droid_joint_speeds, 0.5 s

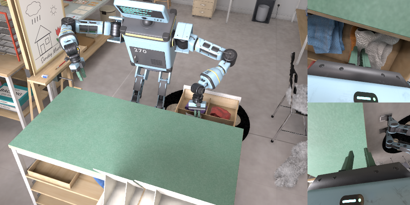R joints 139 67 -111 106 -71 76 -54, 481 -333 941, 1 27 -96, -100 3 0, 32. L joints 89 81 -91 117 54 -62 46, 421 451 744, 24 15 -96, 0 -99 -15, 9. Torso joints 386. Base. Camera 1891 516 2019, -76 -19 -63, -27 96 4

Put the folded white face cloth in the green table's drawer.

[0.00, 0.00, 0.00, 0.00, 0.00, 0.00, 0.00, 0.71, -0.09, -0.03, -0.03, -0.17, -0.04, 0.15, -0.06, 0.96, 0.000, 0.000, 0.000, 0.000]
